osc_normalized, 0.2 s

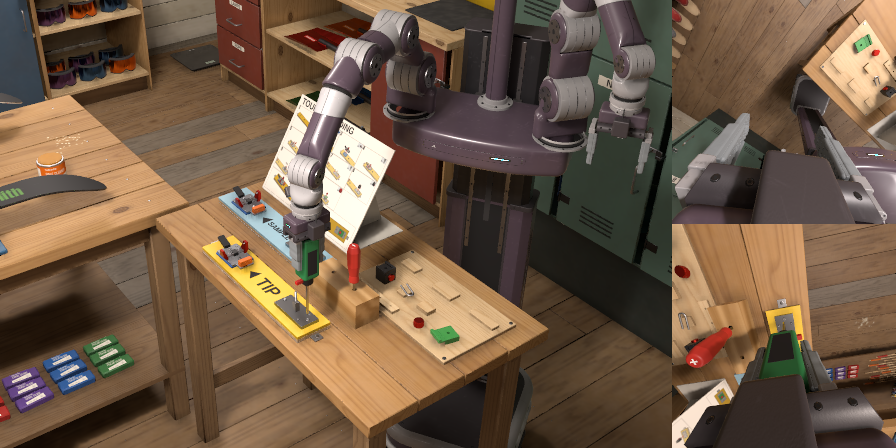R 534 -261 189, 2 0 -100, 86 -51 1, 46. L 255 331 429, -1 1 -100, 0 -100 -1, 94. Base. Camera 2002 432 1346, -77 -33 -55, -39 92 0

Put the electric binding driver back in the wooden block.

[-0.247, 0.013, 0.123, 0.000, 0.000, 0.000, 0.23, -0.029, 0.009, 0.004, -0.001, -0.005, 0.000, -1.00, 0.000, 0.000, 0.000]
